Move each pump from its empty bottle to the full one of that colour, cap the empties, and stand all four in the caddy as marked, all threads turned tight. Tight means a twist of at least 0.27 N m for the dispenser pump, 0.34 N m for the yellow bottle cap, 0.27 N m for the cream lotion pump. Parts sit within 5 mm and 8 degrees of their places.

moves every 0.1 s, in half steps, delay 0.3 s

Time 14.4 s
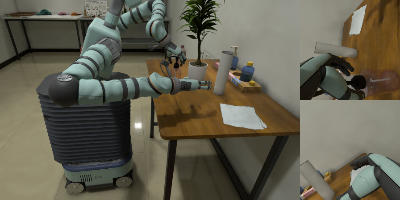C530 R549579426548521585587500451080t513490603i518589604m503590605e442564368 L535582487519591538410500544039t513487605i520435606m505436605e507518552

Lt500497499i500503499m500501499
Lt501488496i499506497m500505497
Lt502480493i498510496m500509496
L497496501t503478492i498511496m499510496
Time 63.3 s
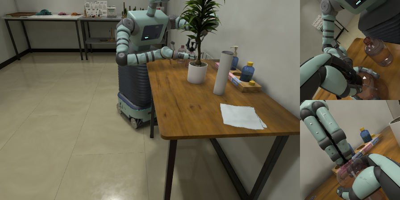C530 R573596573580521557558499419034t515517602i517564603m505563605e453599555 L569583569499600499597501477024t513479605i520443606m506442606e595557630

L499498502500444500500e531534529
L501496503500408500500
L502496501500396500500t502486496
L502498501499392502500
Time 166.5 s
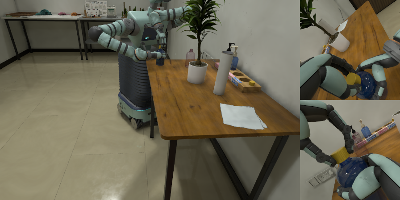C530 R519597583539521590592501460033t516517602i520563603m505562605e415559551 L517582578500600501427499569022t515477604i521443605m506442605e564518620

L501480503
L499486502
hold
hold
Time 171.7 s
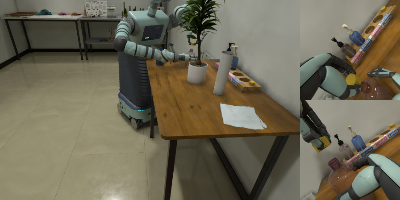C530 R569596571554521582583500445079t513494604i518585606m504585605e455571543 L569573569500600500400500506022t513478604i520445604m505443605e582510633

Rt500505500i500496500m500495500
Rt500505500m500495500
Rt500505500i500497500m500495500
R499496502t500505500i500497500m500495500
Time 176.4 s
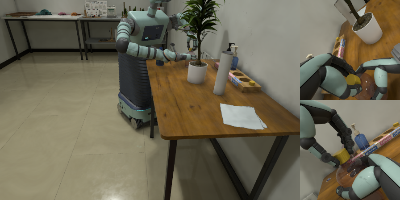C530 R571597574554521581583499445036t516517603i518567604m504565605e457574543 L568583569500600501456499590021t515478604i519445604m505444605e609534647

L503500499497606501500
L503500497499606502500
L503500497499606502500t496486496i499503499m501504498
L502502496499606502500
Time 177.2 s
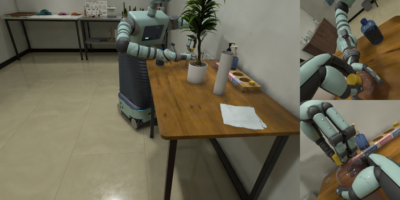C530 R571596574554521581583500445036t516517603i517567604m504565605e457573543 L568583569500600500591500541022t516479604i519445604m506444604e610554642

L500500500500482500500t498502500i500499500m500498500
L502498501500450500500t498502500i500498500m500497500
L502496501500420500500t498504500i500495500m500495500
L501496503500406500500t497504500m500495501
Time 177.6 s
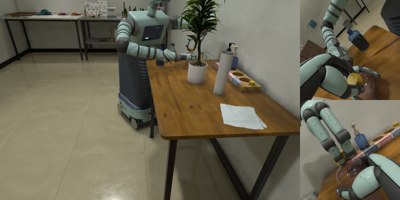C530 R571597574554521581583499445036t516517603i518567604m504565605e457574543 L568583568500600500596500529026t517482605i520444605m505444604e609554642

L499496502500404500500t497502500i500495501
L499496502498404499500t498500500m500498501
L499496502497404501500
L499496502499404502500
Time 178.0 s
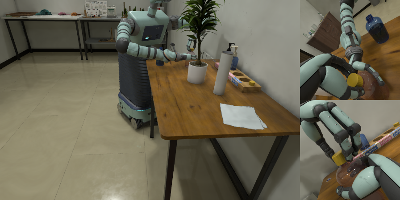C530 R571597574554521581583499445036t516517603i518567604m504565605e457574543 L568583569501600501562499578035t514486605i520439605m505438605e614548651

L500496500500404500500m500499500
L500498500500404500500
L500498500500404500500
L500496500501404498500
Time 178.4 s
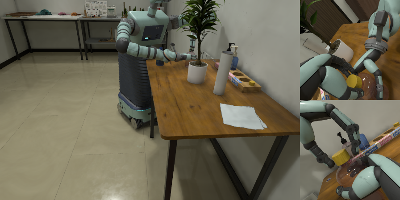C530 R571597574554521581583499445036t516517603i518567604m504565605e457574543 L568583569500600501493499600036t513486605i520437606m505437606e612537650

L500496500502402496500t500496500i500503500m500503500
L500496504501404498500t500490500i500509500m500509500
L500494509501410498500t500489500i500510500m500510500
L501494507501444498500t500494499i500503499m500503499
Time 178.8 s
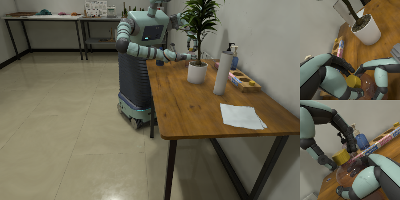C530 R571597574554521581583499445036t516517603i518567604m504565605e457574543 L568583568499600500427499569036t513485605i520437606m505436606e599524639

L500496504501480498500t501490497i499503498m500504497
Lt501485495i499506497m500507496
L501496503502508501500t501486496i499507498
L501496503502546501500i499508498m500508497
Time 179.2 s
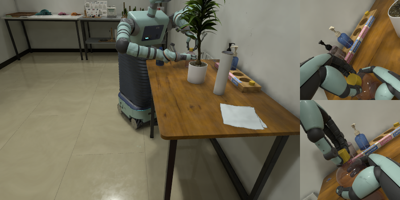C530 R571597574554521581583499445036t516517603i518567604m504565605e457574543 L568583569500600499403500523024t513479605i520443605m505442606e587517633

L501498503500584500500m500508498
L503498503500602500500
L501496503500606500500
L501498503499606502500
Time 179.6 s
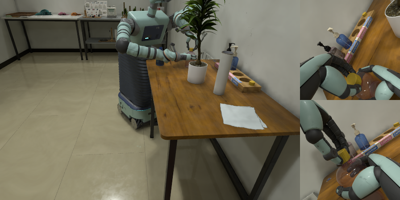C530 R571597574554521581583499445036t516517603i518567604m504565605e457574543 L568583569500600500411500545022t514477604i520443605m505443605e596521638

L501498503499606502500
L502498501499606502500
L502498501499606502500
L502496501499606502500
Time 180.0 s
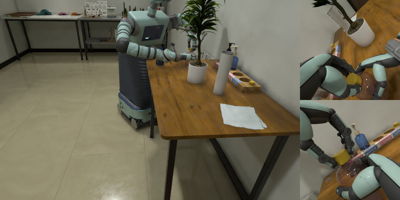C530 R571597574554521581583499445036t516517603i518567604m504565605e457574543 L568583570500600501471499596022t514477604i520444605m505443605e612537650

L500496500499606502500
L498498499499606502500
L498498499499606502500
L498496499501606503500
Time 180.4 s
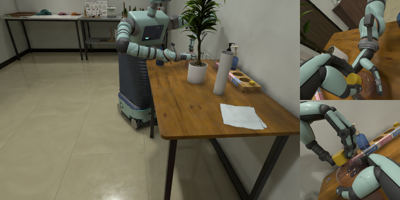C530 R571597574554521581583499445036t516517603i518567604m503565605e457574543 L569583570501600501549499587022t514478604i520444605m505443605e615548652

L498496499501600503500t499489497i499505499m500505498
L497496501499560502500t500496499i500502499m500502499
L497496501500518500500t500501500i500499500m500499500
Lt500501500
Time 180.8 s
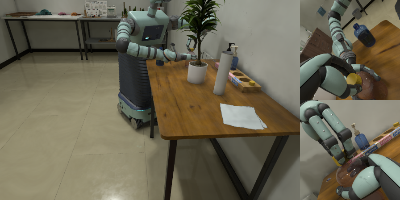C530 R571597574554521581583499445036t516517603i518567604m504565605e457574543 L569583570500600500597500525022t514478604i520444605m505443605e608554640

Lt499501500i500498500m500498500
Lt499501500i500497500m500497500
Lt499505500i500494500m500494500
Lt499506499i500496500
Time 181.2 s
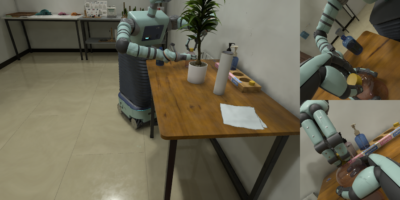C530 R571597574554521581583499445036t516517603i518567604m504565605e457574543 L569583570500600500600500509025t515480605i520443605m505442605e606554638

Lt499504500m500497500
Lt499501500i500499501
L502500501
hold
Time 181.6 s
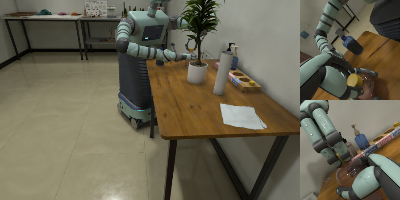C530 R571597574554521581583499445036t516517603i518567604m504565605e457574543 L568583569500600500600500509035t514485604i520438605m505437605e606554638

hold
hold
L499498502500494500500
L499498502500482500500
L502498501500448500500
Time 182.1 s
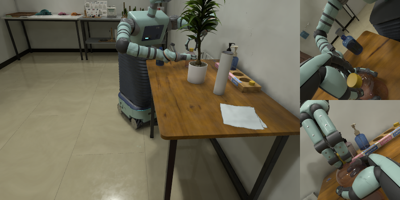C530 R571597574554521581583499445036t516517603i518567604m504565605e457574543 L569583569500600500600500509036t513485605i520437606m505436605e606554638

L502498501500414500500
L501498503500400500500
L501498503499398502500e525462553
L499498502497398501500
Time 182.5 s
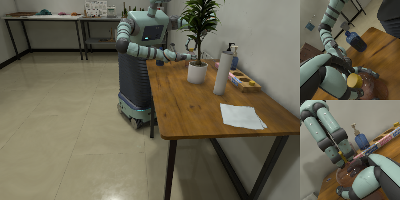C530 R571597574554521581583499445036t516517603i518567604m504565605e457574543 L569583569501600501593499537036t513485605i520437606m505436605e612553645

L499498502498398499500
L499498502500398500500
L498498499499398502500
L498498499498396499500
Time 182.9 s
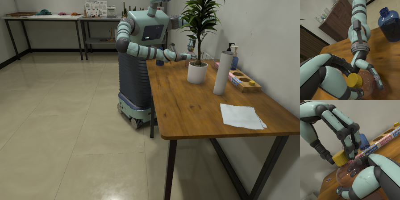C530 R571597574554521581583499445036t516517603i518567604m503565605e457573544 L569583570501600501539499592036t513485605i520437606m505436605e615543654

L500496500499396497500
L500496500499398497500
L500498500501398498500t500496500i500504500m500503500
L500498500501396498500t500491500i500510500m500508500
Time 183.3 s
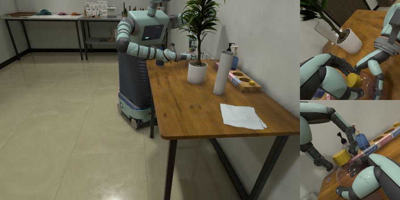C530 R571597574554521581583499445036t516517603i518567604m504565605e457573544 L568583570499600501462499593036t513485605i520437606m505436605e607530646

L502496501501404498500t500488500i500512500m500512500
L502494501502440496500t500495500i500507500m500505500
Lt500498499i499504499m500501499
Lt501491498i498505498m500503498
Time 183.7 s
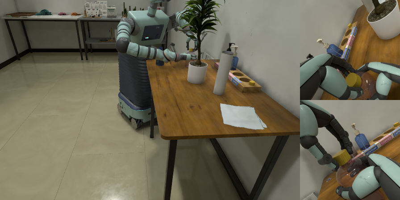C530 R571597574554521581583499445036t516517603i518567604m504565605e457574544 L568583569499600500408499539025t513480605i520443606m505441605e590518634

L501498503498508499500t502485496i498508497m500506497
L499498502500546500500t503484495i498509497m500507497
Rt501543480m500485495 L501498503502584501500t503483495i499510497m500508497
R501508503 L503498503499600502500i499511497
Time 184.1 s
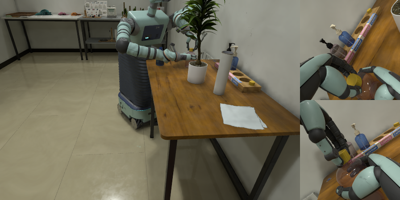C530 R571597574554521581583499445036t516517603i518567604m504565605e457573544 L569583569500600500403500524022t512479605i520445606m505443605e588517633

L501498503499604502500t501484496
L502498501500606500500
L502498501499606502500
L501498503499606502500
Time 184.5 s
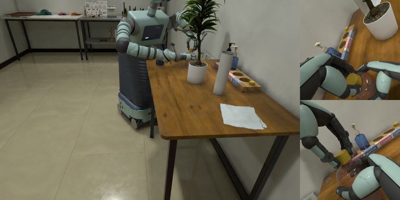C530 R571597574554521581583499445036t515517603i518567604m504565605e457573543 L568583569500600501435499576021t514478604i521445606m506443605e605529644

L502498501499606502500
L502498501499604502500
L500498500499604502500
L500498500501606503500
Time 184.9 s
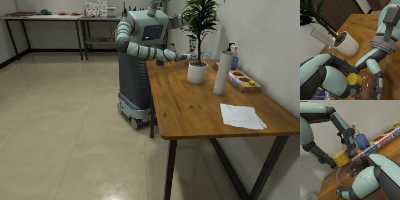C530 R571596574554521581583499445036t515517603i518567604m503565605e457573543 L569583570501600501511499599021t513478605i521445606m506444605e614542653

L500498500501606503500
L498498499501606503500
L498498499501598503500t500488497i498508498m500505499
L498498499501560503500t500496499i499503499m500502499
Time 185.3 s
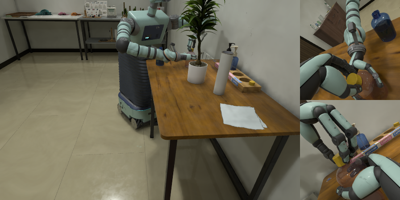C530 R571596574554521581583500445036t516517603i518567604m503565605e457573543 L569583570501600500579499561021t514478605i521445606m506444605e612552648

L500498500500518500500t500501500i500499500m500499500
L501496503501496498500t500501500i500499500
L499496502500482500500t500502500i500499500m500498500
L500498500500450500500t500502500i500498500m500498500
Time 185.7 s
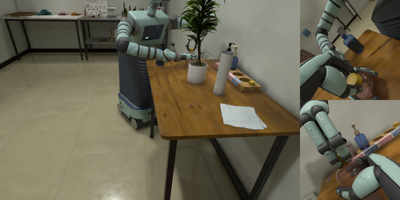C530 R571597574554521581583499445036t515517603i518567604m504565605e457573543 L569583569499600500600501509023t514479605i521444606m506443605e606554639

L499498502502420501500t500505500i500493500m500495500
L501498503500408500500t499505500i499493499m500495500
L502498501500406500500
L500498500499406502500t499501500i499499500
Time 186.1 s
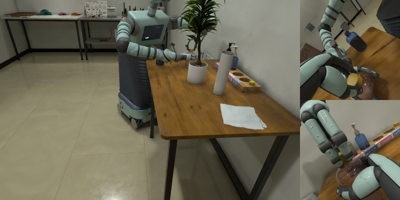C530 R571597574554521582583499445036t515517603i518567604m504565605e457573543 L569583569501600500593499536028t514481605i521442606m506441605e611553645

L499498502497404501500
L499498502497406501500i500501500
L497498501499406502500
L498498499500404500500
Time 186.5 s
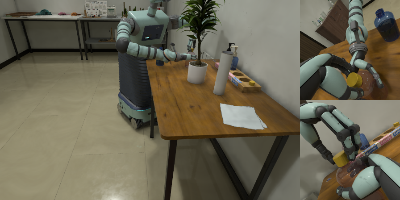C530 R571597574554521582583499445036t515517603i518567604m504565605e457573543 L569583569501600501546499589037t513485605i520436606m506436605e615544654

L500498500501406498500e459440455
L500498500500406500500
L500496500501412498500
L500494500501446498500
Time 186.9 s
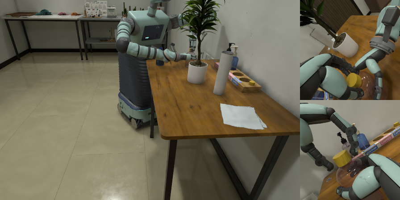C530 R571597574554521582583499445036t515517603i518567604m504565605e457573543 L569583570500600500475500597036t513485605i520437605m506436605e609532649

L499496502499480497500
hold
hold
L502500501t500496500i500503500m500503500
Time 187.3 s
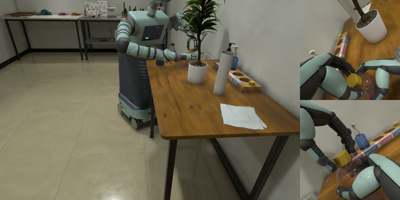C530 R571597574554520582583499445036t515517603i518567604m504565605e457574543 L568583569499600500431500572036t513485605i520437605m506436605e601524642

Lt500490500i500509500m500509500
Lt500488500i500512500m500512500
Lt500494498i499503499m500502499
Lt501484494i499505497m499504497
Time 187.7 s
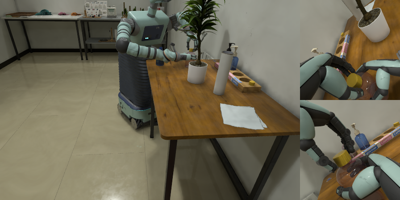C530 R571597574554521582583499445036t515517603i518567604m504565605e457573543 L569583569500600499430501571029t513481605i520440606m506440605e601524642

L502498501502506501500t503471487i498512495m499511494
L502498501500528500500t504465483i498516494m499515493
Rt503543480 L502498501500550500500t504467485
L502498501500562500500t504466484i497517494m499516493
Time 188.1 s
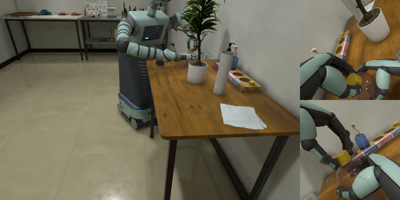C530 R571596574554521582583500445036t515517603i518567604m503565605e457573543 L569584570500600500431500572022t513478604i520444605m505443604e602525642

L502498501500564500500
L502498501499566502500
L503498499499568502500m501515494
L503498499500568500500
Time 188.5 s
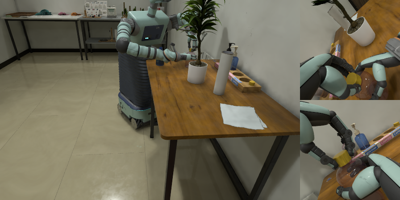C530 R571597574554521582583500445036t516517603i518567604m504565605e457573543 L568584570501600500462500593020t513476604i520444605m504444604e610533649

L502498501500568500500
L500498500499568502500
L500500500499568502500
L500500500499568502500t502467484
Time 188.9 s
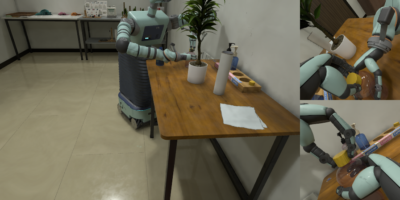C530 R571597574554521582583499445036t516517603i518567604m504565605e457573543 L569584570501600500513499599020t514477604i520444605m505444604e614541654

L500500500500564500500
L500500500500540500500
hold
Lt496467484i498519494
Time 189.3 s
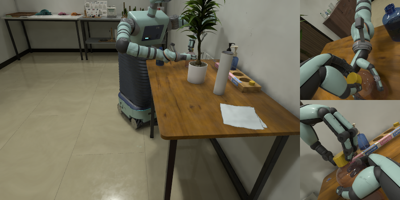C530 R571597574554521581583499444036t516517603i518567604m504565605e456574543 L569584570500600500560500580020t516476604i520443605m504444605e615548652

L499498502502502501500
hold
Lt494467484i498519493
L497500501500506500500
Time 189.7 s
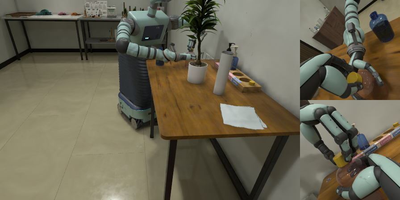C530 R571597574555521581583499444036t516517603i518567604m504565605e456574543 L569584569500600499569500573020t518476604i520443605m504445604e615549652

L497500501500528500500
L499500502501554498500
L499500502501566498500t493467484
L500500500500568500500
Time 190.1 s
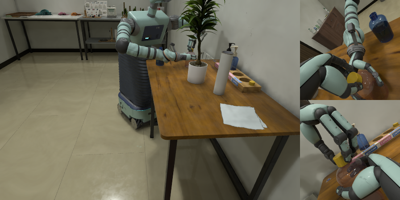C530 R571597574555521581583499444036t516517603i517567604m503565605e456574543 L569584569500600500572501569020t518476604i520443605m504445604e614550650

L499502502500570500500
L499502502501564498500t490467484
L499500502501540498500
L498500504t486468484
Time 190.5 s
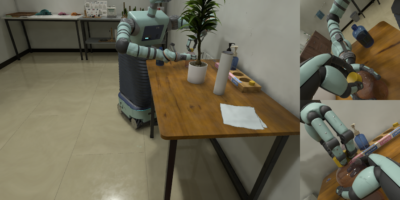C530 R571597574555521581583499444036t516517603i517567604m503565605e456574543 L569584569499600499596501528019t520476604i520443605m504446604e609554641

hold
hold
Rt501541482i500475495m500486495 L500500504503464499500t484470485i499517495m502511495
Rt500534487i500480497m500489496 L500500504503432499500t489477490i499512496m501508496e532494545
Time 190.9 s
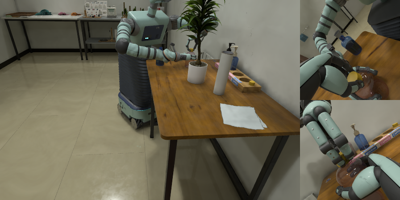C530 R571597574556521580582499443036t516517603i517566604m503565605e456575543 L569584569499600499600501505018t522475604i519443605m503447604e606554638

Rt499529491i499484499m500491497 L500500504500450500500t496492498i500504499m500504499
Rt499525493i499487500m500492498 L501502503500480500500t504500500i499499500m499502500
Rt498523495i499488500m500493498 L500502500501490498500t505500500i499498500m499501500
Rt498521495i499488500m500494498 L499500502500484500500t503500499i499498500m500500499
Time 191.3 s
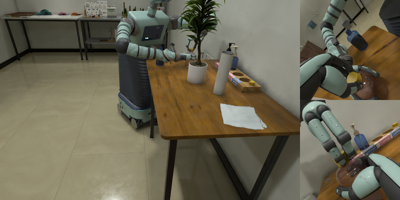C530 R571597574555521581583500444037t516516603i518567604m504565605e456574543 L569584570500600499593501538020t517477604i520443605m504445605e611553645

Rt498520496i499489500 L501498503500458500500t502501499i500498500m500498499
Rt498515498i499492500m500496499 L502496501500432500500t492500500i501502500m502499500
R499502502t499505500i500497500m500499500 L499494502500420500500t491502501i501507500m502498501
R499498502500500500500t500499500i500500499m500501500 L497494501500424500500t493499500i500502500m502499500
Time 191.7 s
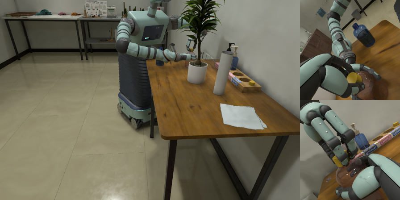C530 R571597574554521581583500444039t516515603i519569605m504565605e457574543 L569584569500600500587500549024t521478604i519440605m503444604e613551648

R499496502i500501500 L497494501499454502500t499489498i499502499m501504499
R499494502t500499500i500501500m500502500 L499494502t502480494i499505498m500508497
Rt500499500i500502501m500502500 Lt503482495
Rt499494500i500505500m500506500 Lt503488496m500506498
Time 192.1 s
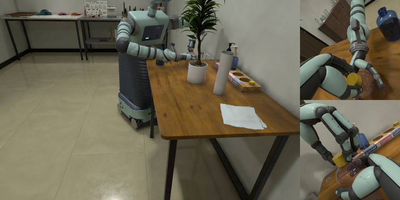C530 R571597574554521581583500445042t516513604i519570604m504566605e457573543 L569584569500600500549500587025t513480604i520443605m505442605e615545654

Rt498487500i499511500m499510499
Rt497480500i499517499m499515500 Lt502489497
Rt497485500i499511500m499513500 L499494502
R496498498t498493500i500503500 L499486502
